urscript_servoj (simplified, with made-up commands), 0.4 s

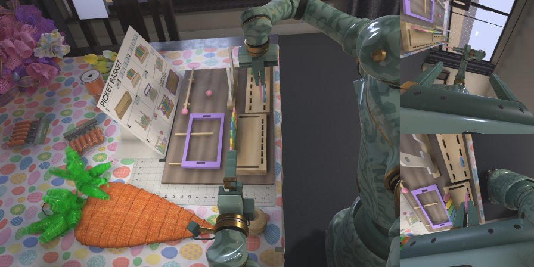R joints 104 56 -67 122 -133 141 -77, 439 -249 211, -1 -1 -100, -100 0 1, 5. L joints 93 71 -76 110 -22 60 -11, 484 159 304, 0 -100 0, 1 0 100, 110. Torso joints 194. Base. Camera 390 654 1011, 20 -64 -74, -98 -11 -16
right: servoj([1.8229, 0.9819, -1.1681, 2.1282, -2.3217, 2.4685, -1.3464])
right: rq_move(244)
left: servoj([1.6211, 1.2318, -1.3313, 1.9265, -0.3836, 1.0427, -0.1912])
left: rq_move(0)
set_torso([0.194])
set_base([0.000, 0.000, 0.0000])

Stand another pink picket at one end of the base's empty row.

right: servoj([1.6264, 0.9816, -1.2039, 2.1884, -2.3622, 2.2541, -1.1890])
right: rq_move(254)
left: servoj([1.6192, 1.2318, -1.3318, 1.9257, -0.3831, 1.0436, -0.1940])
set_base([0.000, 0.000, 0.0001])
